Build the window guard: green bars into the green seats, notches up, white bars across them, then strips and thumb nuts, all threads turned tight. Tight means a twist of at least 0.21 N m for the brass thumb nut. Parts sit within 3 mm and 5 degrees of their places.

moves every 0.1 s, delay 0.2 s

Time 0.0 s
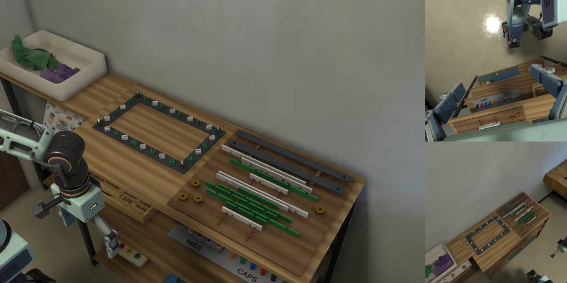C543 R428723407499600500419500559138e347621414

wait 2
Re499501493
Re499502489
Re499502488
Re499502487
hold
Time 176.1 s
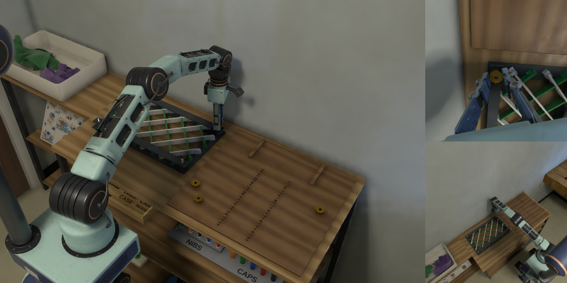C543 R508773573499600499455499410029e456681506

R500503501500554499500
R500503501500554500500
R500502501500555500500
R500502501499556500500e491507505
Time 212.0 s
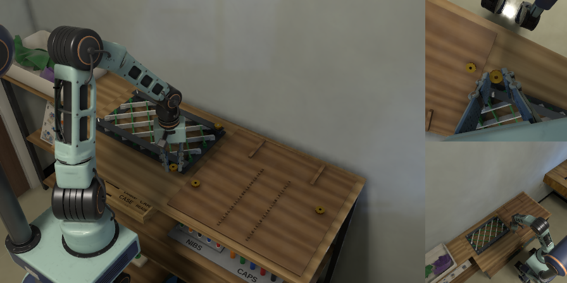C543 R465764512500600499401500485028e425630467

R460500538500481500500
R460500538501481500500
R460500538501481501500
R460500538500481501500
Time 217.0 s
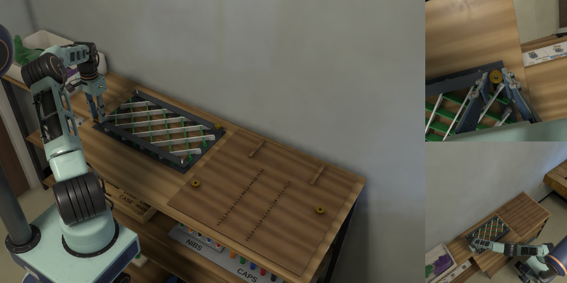C543 R393773584499600499430500571028e388672503

R499501500499552499500
R499501500499552499500
R499501500499552500500
R499501500499551500500e489510499
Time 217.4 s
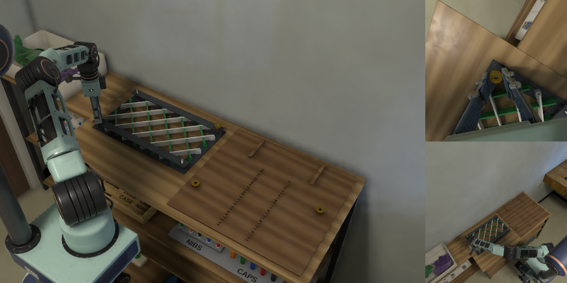C543 R393773584499600499502501600028e383674503

R499501500499552500500
R499500500499552500500
R499500500499552500500
R499500500499549500500
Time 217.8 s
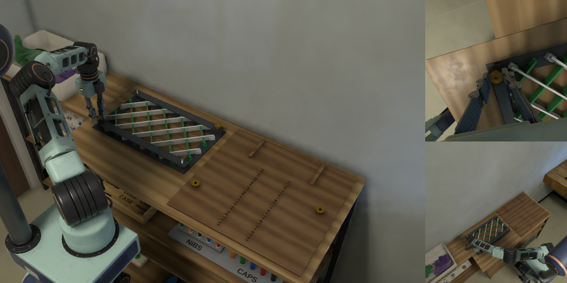C543 R393773584499600500571501570028e379677502

R499500500499531500500
R499500500499506500510
R499500500500478500500e502499501
R499500500500456501500
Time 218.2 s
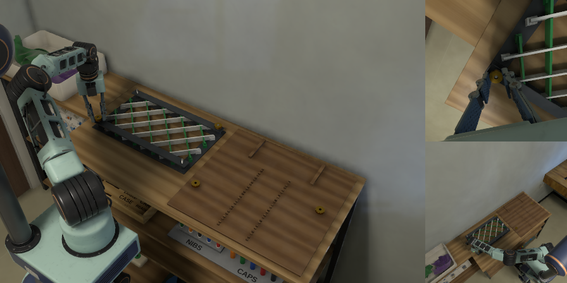C543 R393773584499600499598501522028e377679502

R501500500500447501500
R502500500500445500500
R500500500501444500500e507493501
R500500500501445500500
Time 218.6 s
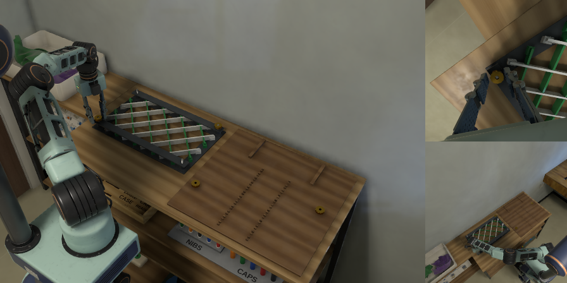C543 R393774584499600499566502575038e381677502

R501500500501445500500
R501500500501445500500
R500500500500445500500
R500500500500446500500e509496502
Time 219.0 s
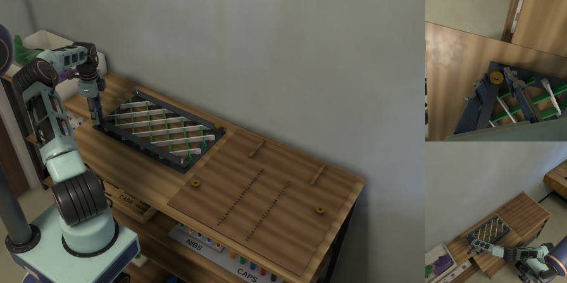C543 R393773585499600499488500599038e384673503

R500500500500445500500
R500500500500445501500
R500499500501445501500
R501500500501445500500
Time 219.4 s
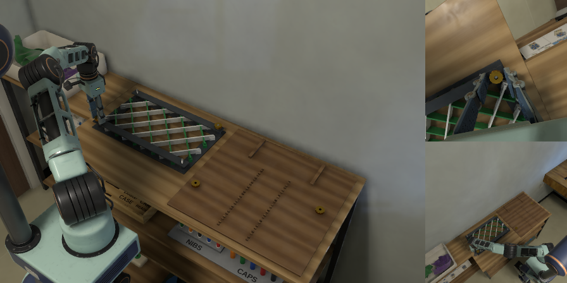C543 R393774584499600499419500559038e389671504

R500500500500446500500e509498502
R500500500500445500500
R500500500501444500500
R500500500501445501500
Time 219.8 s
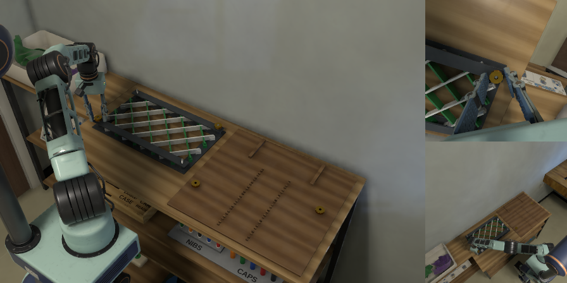C543 R393773584499600499402499480038e394669504

R501500500500446500500
R500500500500446500500
R499500500501446500500
R500500500501446500500e511498501
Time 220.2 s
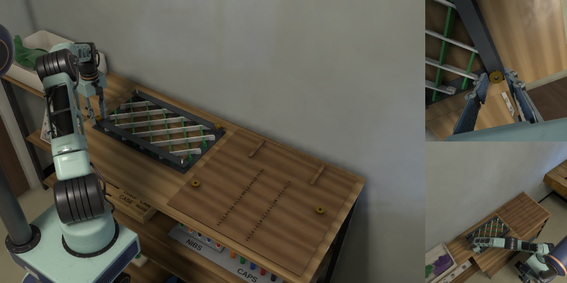C543 R393774584499600499449499414038e400667505

R501500500500446500500
R500500500500444501500
R500500500500445501500
R500500500501446500500e510499502
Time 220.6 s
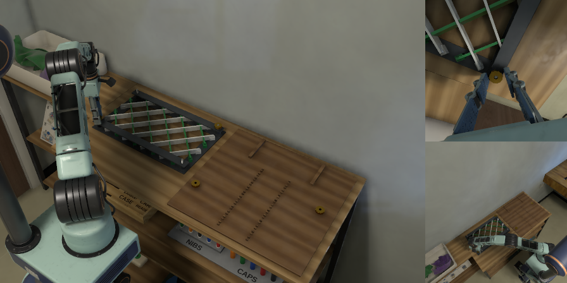C543 R393773585499600499529499404038e406667506

R500501500501446500500
R501500500501445501500
R501500500500445501500
R500500499500450500500
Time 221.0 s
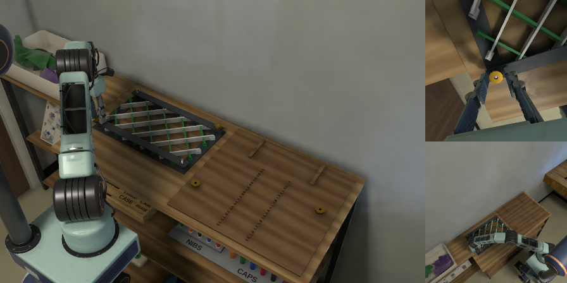C543 R393773584499600499590500457038e412667507

R500501500501469500500
R500500500501488500500
hold
hold
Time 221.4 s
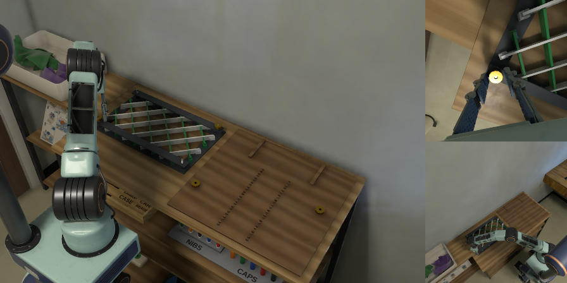C543 R393774585499600499599501515038e415668508

R500500500499524500462
R500500500499546500500
R500500500499555500500
R501500500500555500500
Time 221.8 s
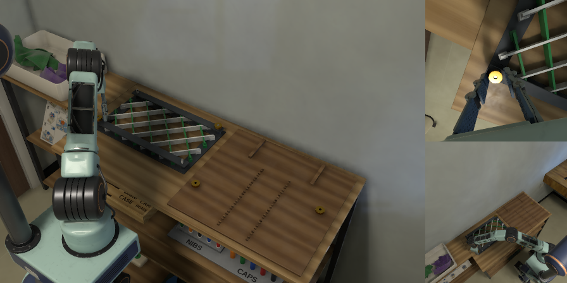C543 R393773584499600499600501491031e413667508

R501500500500555499500
R501500500499556499500
R501500500499555500500
R501500500499554499500e484501498
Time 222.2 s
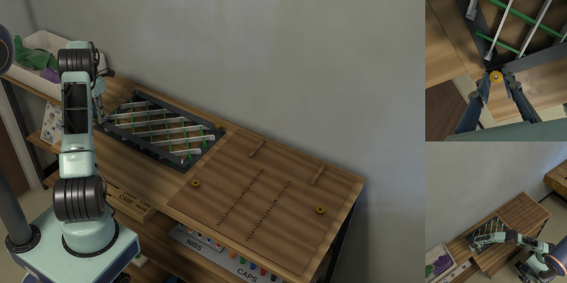C543 R392774584499600499561500421028e408667507

R501500500499554499500
R501500500499554499500
R501500500498555499500
R501500500498555500500
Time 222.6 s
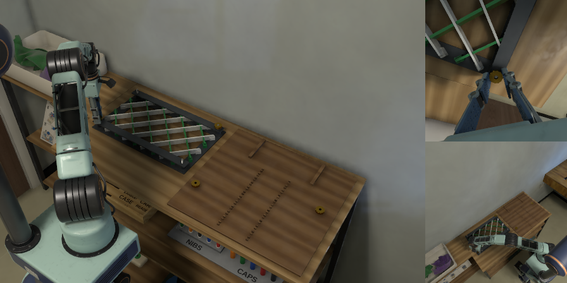C543 R393774584498600500483500401028e402666505

R501500500499554500500e485504498
R500500500499555500500
R500500499499554500500
R500500499499555500500
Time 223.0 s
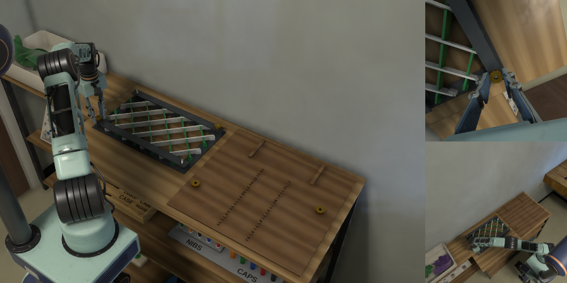C543 R393774585499600500416499446028e396668505

R500500499498554500500
R500500499498555500500
R500500499499555500500e486507498
R499500499500555500500
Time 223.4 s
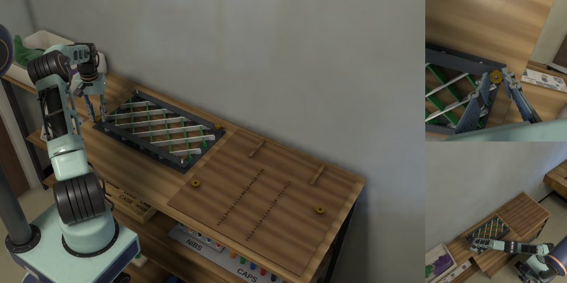C543 R393774585499600499403499525028e392670504

R499500499499554500500
R499500500499555500500
R499500500499555500500
R499500500499554499500e487509498
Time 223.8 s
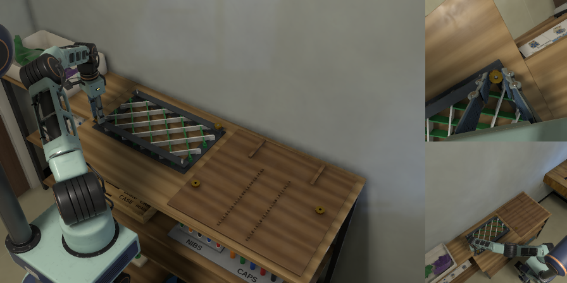C543 R393774585499600499454500589028e386672503

R499500500499555499500
R499500500499555500500
R499500500499556500500
R499500500499556500500e490510499
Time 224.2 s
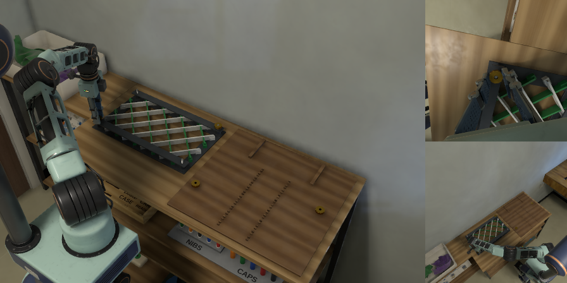C543 R393774584499600499534501594028e382675502

R499500500499555500500
R499500500499550500500
R499500500499531500500
R499500500500507501510
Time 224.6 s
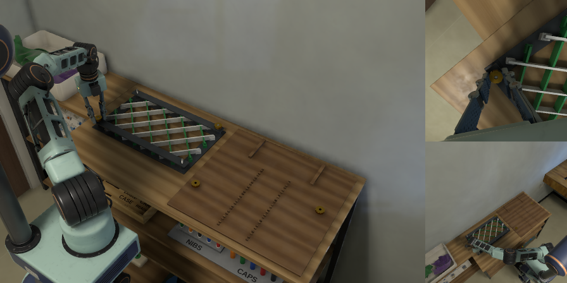C543 R393774584499600499592501539028e378679502

R499500500500479501500
R500500500500456500500e506496502
R501500500500447500500
R500500500500445500500
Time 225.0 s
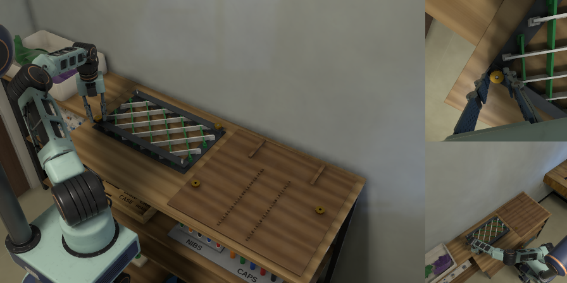C543 R392774584499600499590501543038e379678502

R501499501501445500500
R501500500501445501500
R500500500501445501500e508493501
R500500500501445500500
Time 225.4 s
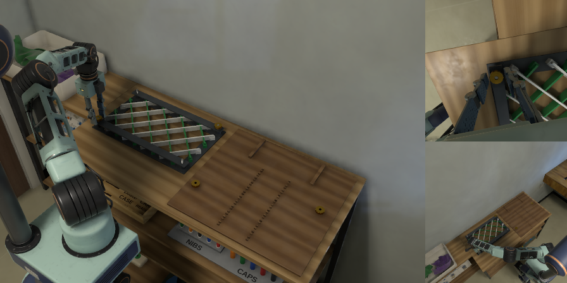C543 R393774584499600499530501596038e383674503

R500500500500446500500
R501500500500445500500
R501500500501446500500
R500500500501445500500
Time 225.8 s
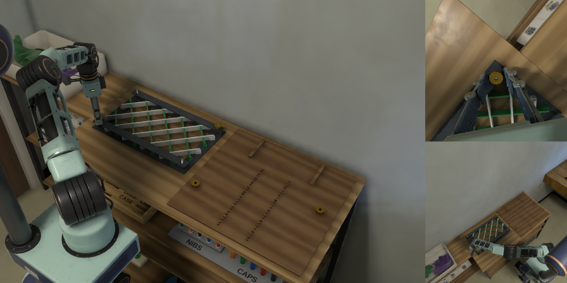C543 R393774584499600499450501586038e388672504

R500499500501445500500
R500500500500445500500e510497502
R500500500500446500500
R500500500500446500500
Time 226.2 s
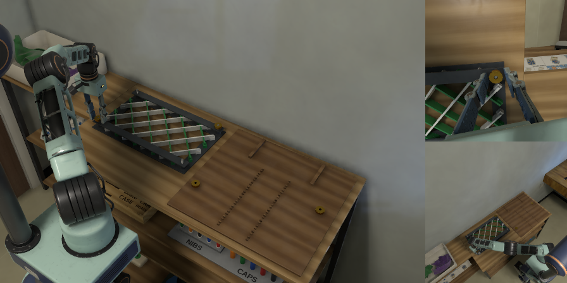C543 R393774584499600499402499520038e393669504

R501500500501444501500
R500500500501446501500
R500500499500446500500e510498502
R500500500500445500500
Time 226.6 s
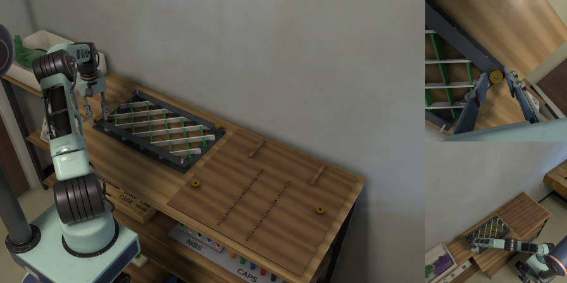C543 R393774584499600499419498442038e399668505

R500500500501445500500
R501500500501445500500
R500500500501446500500
R500501500500445501500
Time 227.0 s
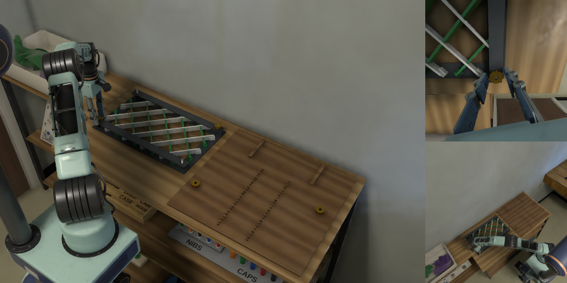C543 R393774584499600499488499401038e404667506

R500500500500446501500e511501502
R500500500501445500500
R500500500501445500500
R501500500501446500500
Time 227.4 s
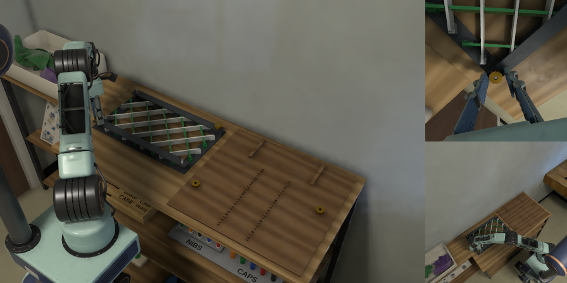C543 R393774584499600499565500424038e409667507

R500501500500446501500
R500500499500449501500
R501500500500469500500
R500500500500488500500
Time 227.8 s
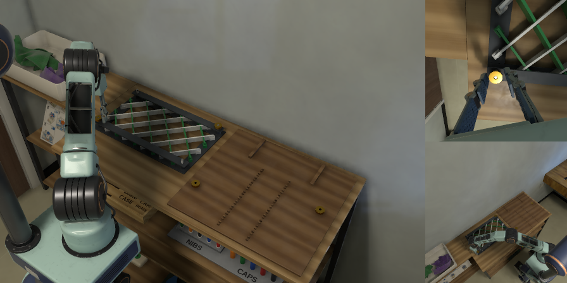C543 R393774584499600499600501496038e415668508

hold
hold
R500500500500523500462
R500500500500546500500
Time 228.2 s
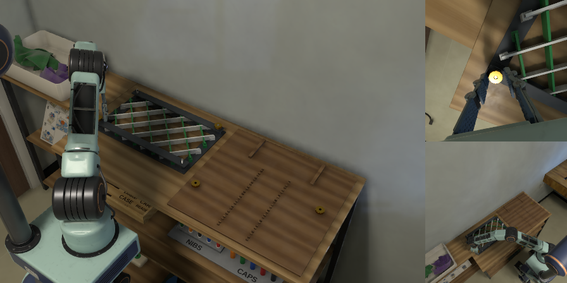C543 R393774584499600499599501515038e416668508

R500500500500555499500
R501500500499555499500
R501499500499555500500
R501499500499554499500
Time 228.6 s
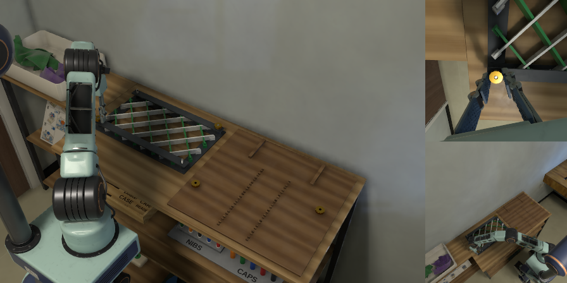C543 R392774584499600499588501452029e411667507

R501499500499554499500
R501499500499555499500
R501499500499554499500e483501497
R501499500499554499500
